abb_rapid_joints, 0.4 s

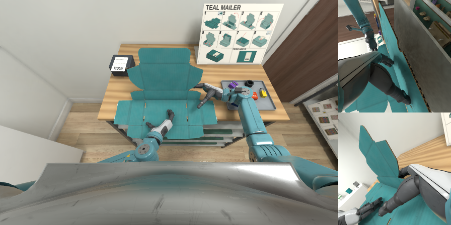R joints 22 16 -3 72 95 -78 -4, 459 -116 76, -41 89 -19, 91 41 -5, 96, tips 15 -12 123, 22 109 123, 4 107 125. L joints 10 23 -68 116 -48 -62 2, 376 50 13, 76 38 -53, -47 88 -5, 96, tips 15 13 122, 20 -106 124, 4 -106 125. Torso joints 332. Base. Head 0 62. Camera 123 0 548, 47 0 -88, 0 -100 0
T_ROB_R: MoveAbsJ [22.4,15.5,-3.4,72.3,95.4,-78.3,-3.9], vmax, fine, tool0;
T_ROB_R: g_MoveTo 96.0;
T_ROB_R: Set_thumb [15.1,-12.0,123.1];
T_ROB_R: Set_index [21.8,108.8,123.0];
T_ROB_R: Set_middle [4.3,106.7,125.4];
T_ROB_L: MoveAbsJ [9.8,23.4,-68.1,116.2,-48.1,-61.8,2.4], vmax, fine, tool0;
T_ROB_L: g_MoveTo 96.0;
T_ROB_L: Set_thumb [14.8,13.4,122.3];
T_ROB_L: Set_index [19.9,-105.8,123.6];
T_ROB_L: Set_middle [4.0,-106.3,125.3];
Set_torso [331.6];
Set_base [0.0,0.0,0.0];
Set_head [-0.1,62.0];

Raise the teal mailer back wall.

T_ROB_R: MoveAbsJ [24.9,18.0,-8.0,66.8,96.5,-89.9,-12.0], vmax, fine, tool0;
T_ROB_R: Set_thumb [15.0,-12.0,123.1];
T_ROB_R: Set_index [21.5,100.8,125.9];
T_ROB_R: Set_middle [3.5,106.4,125.3];
T_ROB_L: MoveAbsJ [10.2,23.3,-68.1,115.3,-46.4,-62.2,1.2], vmax, fine, tool0;
T_ROB_L: Set_thumb [18.1,10.4,123.1];
T_ROB_L: Set_index [30.7,-104.9,124.2];
T_ROB_L: Set_middle [4.1,-106.1,125.3];
Set_base [-0.1,0.1,0.0];
